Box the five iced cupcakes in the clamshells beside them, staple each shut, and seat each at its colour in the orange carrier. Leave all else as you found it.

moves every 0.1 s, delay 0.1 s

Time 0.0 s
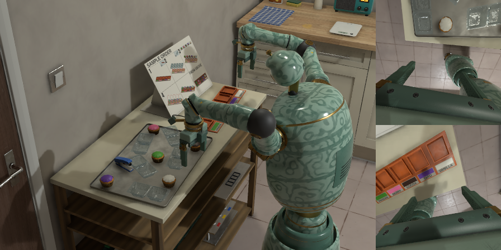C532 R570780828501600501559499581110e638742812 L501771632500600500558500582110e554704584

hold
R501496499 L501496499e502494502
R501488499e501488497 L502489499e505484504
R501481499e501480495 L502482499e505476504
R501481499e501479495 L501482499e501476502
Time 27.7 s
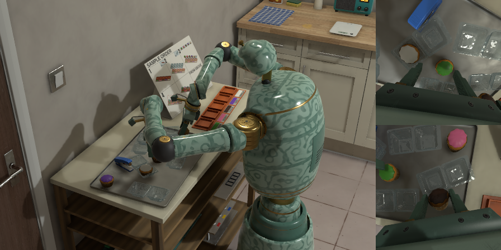C532 R489803727464593502506500600051e538732788 L460803689500600499523501597076e476751617

R519502504501503516500 L503500507
R517505504502503518500 L501500501
R513509503502503520500
R510512502502503520500
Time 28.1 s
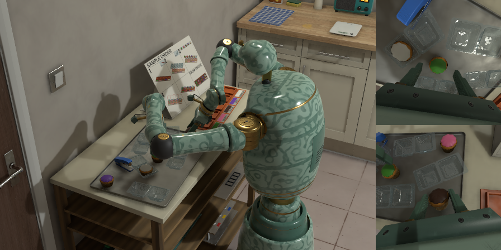C532 R497804728442581505510500600051e541730791 L462803692500600500524500597076e475751621

R509513502502503519500
R506511501502502514500
R503508500501501507521e494519497
R502505500500500503500e498515502
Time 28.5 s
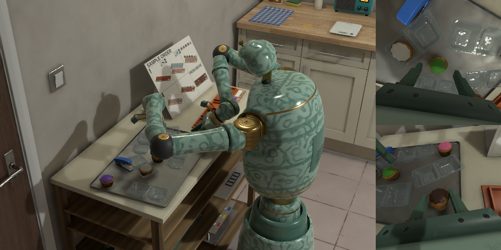C532 R500809728425565509513501599053e536735786 L462803692500600500524500597076e475751621

R501502501500500501500e500507502
hold
hold
R504496499499500494500
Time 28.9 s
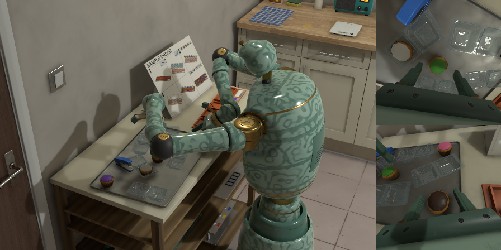C532 R500810729424564509513501599072e536739787 L462803692500600500524500597076e475750621

R510489499498499486500
R510486499497499476500
R505489499496501467500
R499491498494504462500
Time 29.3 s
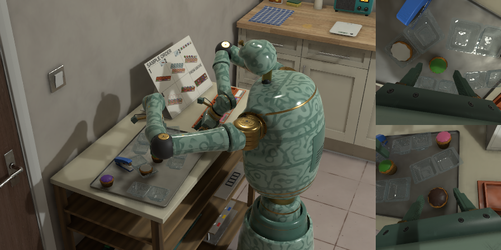C532 R503806729442581507512500599072e539733790 L462803692500600500524500597076e475751621

R497491498493505461504e500496498
R498491498494504466500e495505495
R500493498495503474500e493505491
R501496498497501484500
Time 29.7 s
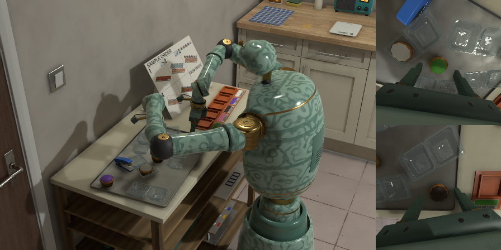C532 R502803729490600502518500598076e540730790 L461803692500600500524500597076e475751621

R501498499
hold
hold
hold
hold
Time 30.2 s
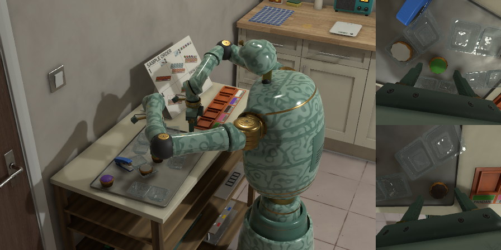C532 R502803728500600500518500598076e539731788 L462803692500600500524500597076e475750621

hold
R501499500
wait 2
R501502499 L501501500
R503510499 L503509500
R505519499 L505518500501500500500
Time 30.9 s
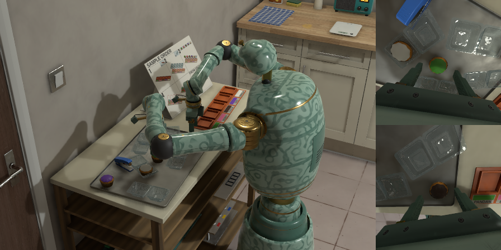C532 R502803728500600500519500598076e539731788 L462803692500600500524500597076e475751621

R504523500500501500500 L504521500
R502521500 L502519500
R500515500500500500500 L501514500
R500509500 L500509500
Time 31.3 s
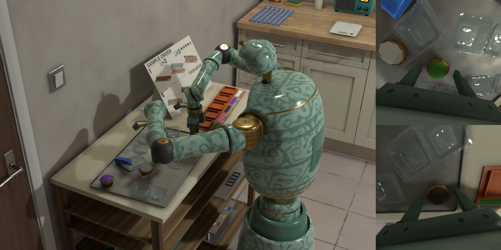C532 R503812728500600500519500598076e538736788 L463812692500600500524500597076e475755621

L500504500
R501501500
hold
R501499500500500500478 L501499500500500500477
hold
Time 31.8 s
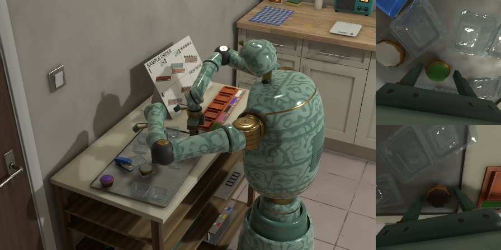C532 R503814728500600500519500598076e537738788 L463814692500600500524500597076e475757621

hold
hold
R500500499500500500495 L500500499500500500496
hold
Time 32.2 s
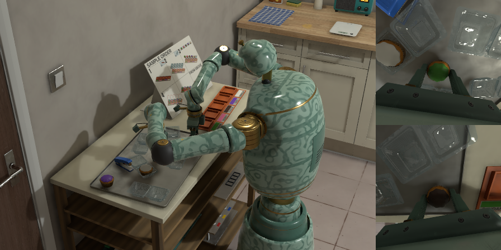C532 R503814728500600500519500598054e537737788 L463814692500600500524500597054e475757621

hold
L501500500
hold
hold
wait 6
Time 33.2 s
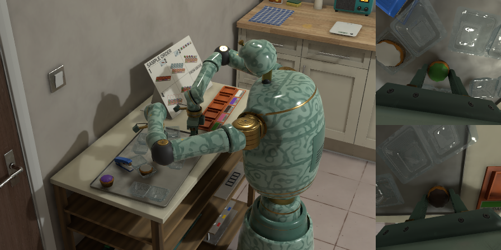C532 R503814728500600500519500598050e537737788 L463814692500600500524500597051e475757621

hold
R501488500 L501489500
R498477500500502500500 L502478499500501500500
R484474498500510501500 L508475495500509501500
R469480495500519501500 L516480490500519501500
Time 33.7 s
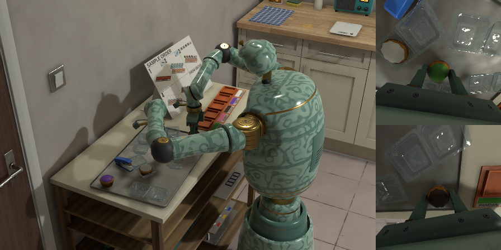C532 R502808728500600500522500598050e538734788 L463808692500600500526500597051e475754620

R456488493500526500500 L523489485499528500500
R451495493500529500500 L528496483499533500500
R459499494500525501500 L529500482499534500500
R471499496500518502500 L527500483500532500500
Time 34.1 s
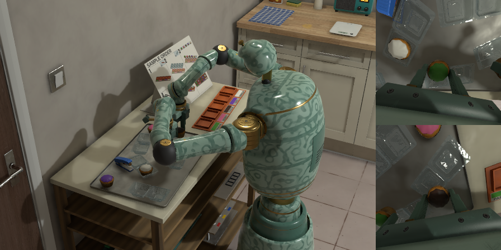C532 R484804725501600500556500583050e534732777 L473804686499600500562500578051e477752615

R485500498500509501500 L522500487500526500500
R495500499500503501500 L516500491499518500500
R500500500 L508500495499509500500
hold
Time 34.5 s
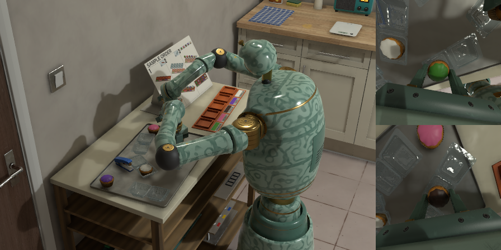C532 R478804724500600500565500576050e531733771 L482804681499600500585501553051e480754609

L501499500
L501499500500500499500
hold
L500500500500500500500
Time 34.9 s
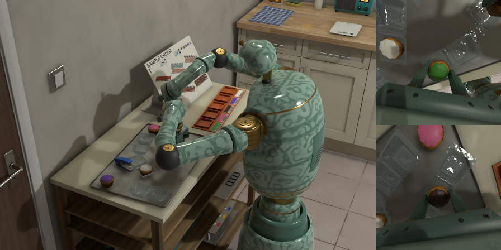C532 R478804725500600500565500576050e531733772 L482804681500600500585500552051e480754609

hold
hold
R502507500 L503507501
R502514499500499500500 L504514502
R502515499 L503516502
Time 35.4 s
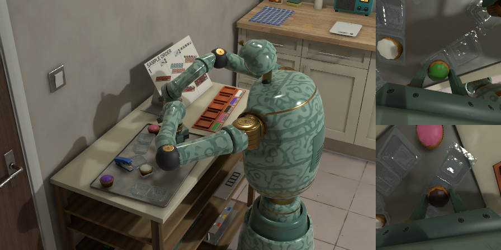C532 R479806725500600500565500576050e531734772 L482806682500600500585500552051e480754609

R502512499 L502513501
R502508500 L501509500
R501506500501500500513 L501506500500500500513
L500503500
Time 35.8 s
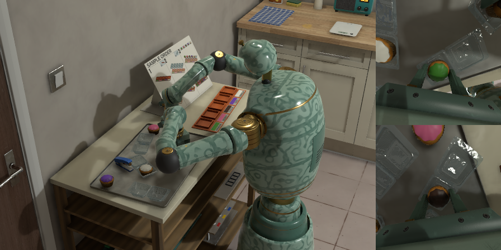C532 R479811724500600500565500576050e531737772 L483811682500600500585500552054e480758610

hold
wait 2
L501500500
R501498500
R501489501
